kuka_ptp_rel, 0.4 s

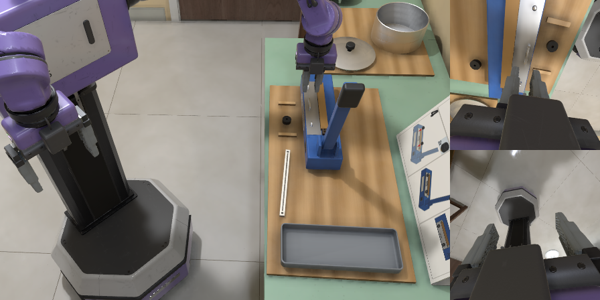R joints 170 25 32 117 -5 -82 65, 395 -153 371, 0 0 -100, 0 -100 0, 94. L joints 149 34 -26 106 -14 -38 -56, 398 500 122, 0 -1 -100, -72 -70 0, 20. Torso joints 758. Base. Camera 916 -249 957, -48 41 -78, 67 74 -3

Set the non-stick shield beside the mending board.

R: PTP_REL {A1 0.06, A2 0.02, A3 0.00, A4 0.06, A5 0.00, A6 0.00, A7 0.02}
L: PTP_REL {A1 -6.30, A2 -0.25, A3 4.22, A4 -1.99, A5 -0.26, A6 2.91, A7 1.36}
